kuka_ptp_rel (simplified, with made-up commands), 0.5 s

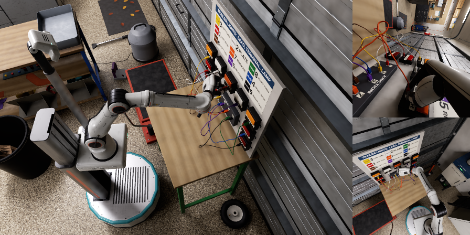R joints -3 29 81 -87 -64 27, 816 241 353, 82 32 -48, -37 93 0, 0, tips 21 52 177, 22 83 179, 10 64 88, -14 61 79, -31 59 72. Torso joints 578. Base. Camera 557 -707 1564, -2 53 -85, 100 -5 -5

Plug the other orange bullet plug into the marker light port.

PTP_REL {A1 0.62, A2 -5.19, A3 6.24, A4 0.74, A5 -0.37, A6 -1.32}
GRIP(8.8)
SET_thumb({thumb_x -0.3, thumb_y -7.3, thumb_z 0.3})
SET_index({index_x -1.0, index_y 5.5, index_z -0.9})
SET_middle({middle_x -0.9, middle_y -2.2, middle_z 10.4})
SET_ring({ring_x 0.3, ring_y -3.7, ring_z 8.8})
SET_little({little_x 0.1, little_y -2.7, little_z 6.7})
SET_base({forward -0.3, left -0.1, turn_left -0.01})
